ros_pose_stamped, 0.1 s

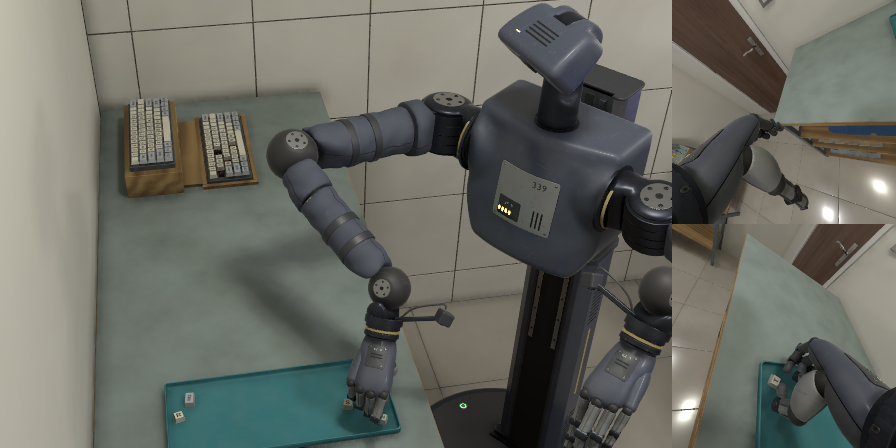R 518 1 26, -1 -1 -100, 89 45 -1, 8, tips 18 30 106, 18 64 108, 6 43 74, -10 40 66, -21 39 59. L 461 352 223, 0 0 -100, -100 0 0, 96, tips 15 12 123, 21 -106 124, 4 -106 125, -13 -107 122, -28 -104 102. Base. Camera 1397 694 1284, -59 -54 -61, -68 74 1
right_pose: {position: {x: 0.5180, y: 0.0009, z: 0.0257}, orientation: {x: -0.526, y: -0.851, z: 0.005, w: 0.003}}
right_gripper: {position: 0.0083}
right_thumb: {thumb_x: 0.0175, thumb_y: 0.0303, thumb_z: 0.1061}
right_index: {index_x: 0.0178, index_y: 0.0639, index_z: 0.1080}
right_middle: {middle_x: 0.0063, middle_y: 0.0433, middle_z: 0.0739}
right_ring: {ring_x: -0.0099, ring_y: 0.0399, ring_z: 0.0656}
right_little: {little_x: -0.0215, little_y: 0.0392, little_z: 0.0594}
left_pose: {position: {x: 0.4605, y: 0.3516, z: 0.2228}, orientation: {x: 0.707, y: -0.707, z: 0.000, w: 0.000}}
left_gripper: {position: 0.0960}
left_thumb: {thumb_x: 0.0151, thumb_y: 0.0120, thumb_z: 0.1231}
left_index: {index_x: 0.0211, index_y: -0.1057, index_z: 0.1242}
left_middle: {middle_x: 0.0040, middle_y: -0.1062, middle_z: 0.1253}
left_ring: {ring_x: -0.0125, ring_y: -0.1069, ring_z: 0.1215}
left_little: {little_x: -0.0281, little_y: -0.1044, little_z: 0.1022}
base: {forward: 0.0000, left: 0.0000, turn_left: 0.000}

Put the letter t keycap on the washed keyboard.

right_pose: {position: {x: 0.5191, y: 0.0035, z: 0.0242}, orientation: {x: -0.522, y: -0.853, z: 0.000, w: 0.002}}
right_gripper: {position: 0.0086}
right_thumb: {thumb_x: 0.0179, thumb_y: 0.0301, thumb_z: 0.1061}
right_index: {index_x: 0.0178, index_y: 0.0642, index_z: 0.1072}
right_middle: {middle_x: 0.0063, middle_y: 0.0434, middle_z: 0.0732}
right_ring: {ring_x: -0.0099, ring_y: 0.0399, ring_z: 0.0651}
right_little: {little_x: -0.0217, little_y: 0.0394, little_z: 0.0586}
left_pose: {position: {x: 0.4600, y: 0.3506, z: 0.2231}, orientation: {x: 0.707, y: -0.707, z: 0.000, w: 0.000}}
